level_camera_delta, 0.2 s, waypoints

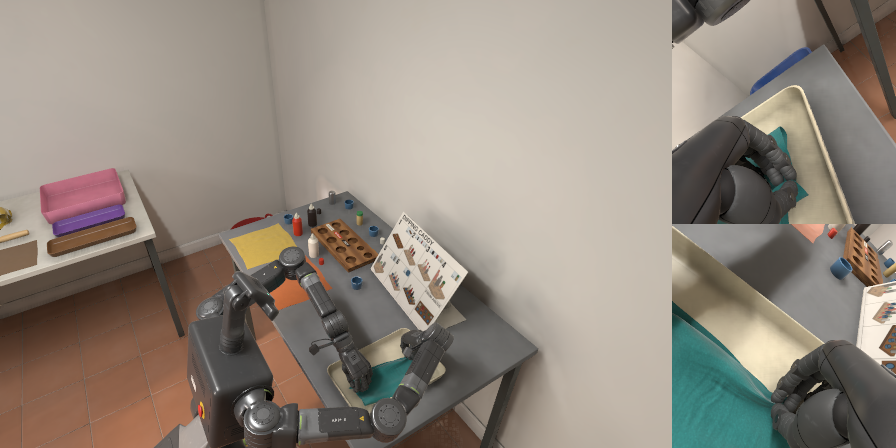R 228 1263 960, 1 100 -2, -49 2 87, 0, tips 16 45 120, 21 58 124, 4 59 124, -12 58 122, -27 60 109. L 29 1262 846, 3 100 -4, -63 5 78, 1, tips 16 -43 120, 21 -57 123, 4 -61 124, -13 -60 121, -27 -62 110. Base. Camera 1281, -1 58 81, 100 2 0

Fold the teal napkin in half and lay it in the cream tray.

R502500498t500504499i499495499m500499500r500499500l500499500 L502500498500500500499t500497499i500503499m500502500r500502500l500501500 B500500500
